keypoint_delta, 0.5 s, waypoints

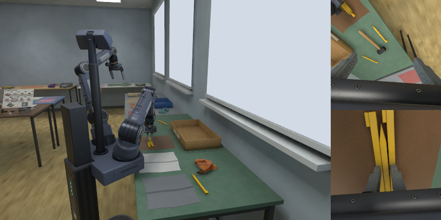R -130 662 1564, 0 100 0, -98 0 -18, 19. L -399 158 1704, 14 96 24, -87 0 49, 110. Base. Camera 688, 0 25 97, 100 0 0

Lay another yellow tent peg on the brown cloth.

R509476489499500500499500501 B500500500
